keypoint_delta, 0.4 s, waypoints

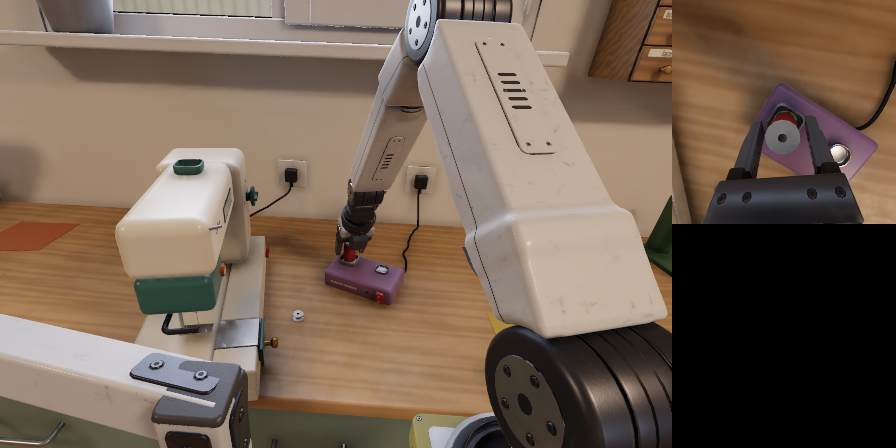R 46 410 679, -9 91 41, 98 0 22, 44. Camera 1348, 2 46 89, 100 -3 0

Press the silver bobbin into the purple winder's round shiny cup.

R494447498503506486501503494
